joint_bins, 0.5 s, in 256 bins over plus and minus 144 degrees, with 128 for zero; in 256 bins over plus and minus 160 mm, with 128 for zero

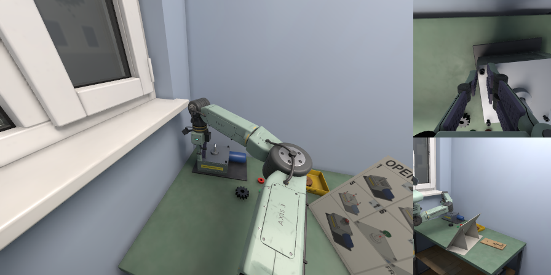R joints 19 102 -82 81 -79 99 -25, 756 218 102, 0 0 -100, 100 -3 0, 16. Torso joints 603. Base. Camera 242 27 536, 82 26 -51, 30 -95 0

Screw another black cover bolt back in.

127 127 128 127 127 128 71 35 129 128 128 128
